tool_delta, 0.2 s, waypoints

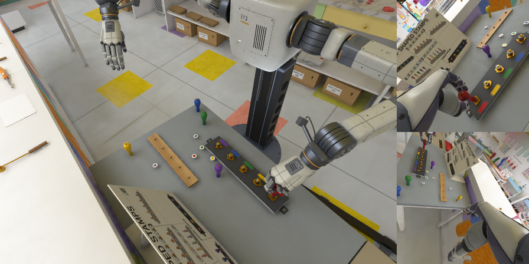R -327 525 827, 0 100 0, 7 0 -100, 96, tips 15 -12 123, 21 106 124, 4 106 125, -13 107 122, -28 104 102. L 210 678 337, 0 100 -1, 95 0 31, 20, tips 16 -30 124, 23 -64 125, 6 -65 125, -10 -42 56, -22 -42 51. Base. Camera 1638, -4 77 63, 100 5 0

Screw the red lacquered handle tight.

R500500500r500500500 L499500501500500581485t500486496i499505498m500507497r500501501l500500500 B500500500
